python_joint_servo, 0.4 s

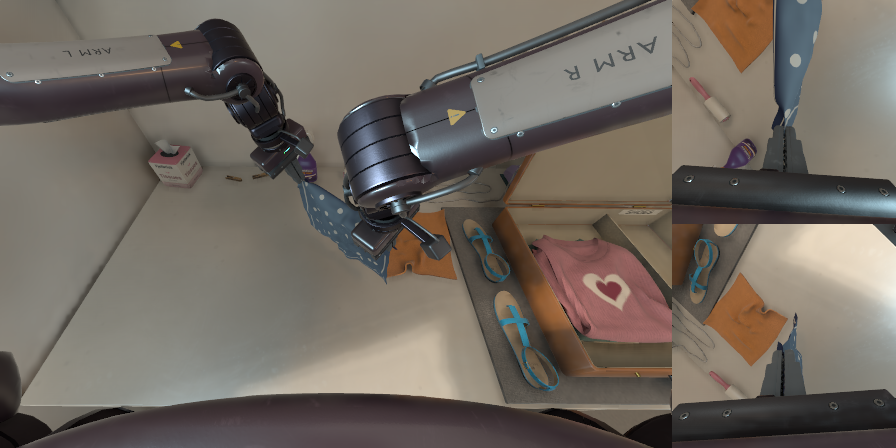R joints 135 17 -117 125 -72 19 144, 399 -92 327, 22 -22 -95, -68 66 -31, 2. L joints 116 30 -113 91 -62 17 20, 582 95 329, 22 -22 -95, -68 66 -32, 1. Torso joints 800. Base. Head 0 52. Camera 132 8 725, 62 0 -79, 0 -100 1
right.servo_j([2.362, 0.290, -2.042, 2.173, -1.256, 0.331, 2.513])
right.gripper.move(0.002)
left.servo_j([2.027, 0.528, -1.972, 1.589, -1.079, 0.289, 0.352])
left.gripper.move(0.001)
torso.move(0.800)
base.move(0.000, 0.000, 0.000)
head.move(0.002, 0.902)

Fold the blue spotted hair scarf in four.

right.servo_j([2.360, 0.277, -2.037, 2.165, -1.257, 0.335, 2.518])
right.gripper.move(0.000)
left.servo_j([2.027, 0.539, -1.974, 1.593, -1.077, 0.290, 0.344])
left.gripper.move(0.000)
base.move(0.000, -0.002, 0.000)
head.move(0.003, 0.902)
